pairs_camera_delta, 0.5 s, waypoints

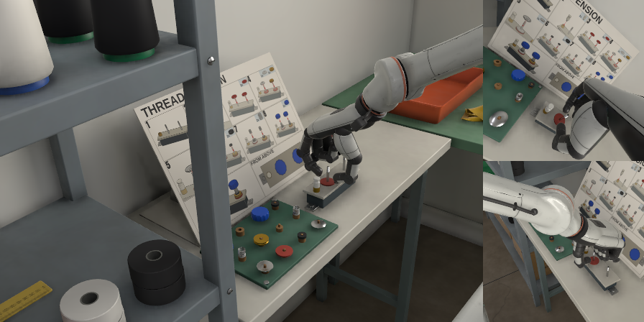R 193 39 1183, 5 87 49, -75 -29 60, 16, tips 24 39 155, 25 90 157, 9 62 96, -14 59 85, -31 57 77. Base. Camera 656, -5 -88 -48

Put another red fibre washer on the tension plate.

position x=-18 y=-8 z=-43 rotation rx=-0.2 ry=+4.6 rz=+2.6 grip=+9 thumb thumb_x=-1 thumb_y=-5 thumb_z=-1 index index_x=-1 index_y=+8 index_z=+0 middle middle_x=-1 middle_y=+0 middle_z=+10 ring ring_x=+0 ring_y=+0 ring_z=+5 little little_x=+1 little_y=+0 little_z=+5 | base forward=+0 left=+0 turn_left=+0.0
